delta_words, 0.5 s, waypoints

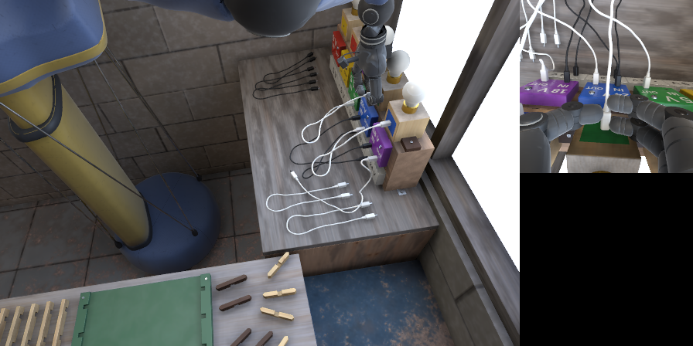R 237 689 742, 8 100 1, -13 0 99, 5, tips 0 -15 158, 15 10 159, -15 15 160. Camera 1683, -8 81 58, 100 10 0

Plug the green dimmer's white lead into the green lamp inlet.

R left 1 tipaway 0 open 16t500493501i500512501m500507500
